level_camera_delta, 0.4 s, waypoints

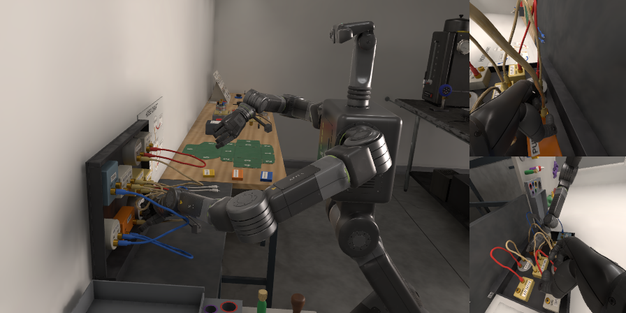R -49 398 1400, -72 69 3, -4 -1 -100, 13, tips 17 27 106, 17 67 107, 6 44 74, -10 40 66, -21 39 59. L -268 613 1210, -77 64 2, -3 0 -100, 13, tips 17 -27 107, 17 -67 108, 6 -43 74, -10 -41 65, -21 -39 59. Base. Camera 1513, 1 29 96, 100 -4 0

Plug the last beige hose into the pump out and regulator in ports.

R500500500500500500499t500500500i499500500m500500500r500500500l500500500 L513485497500500500499t500501500i499500500m500500500r500501501l501500500 B500500500
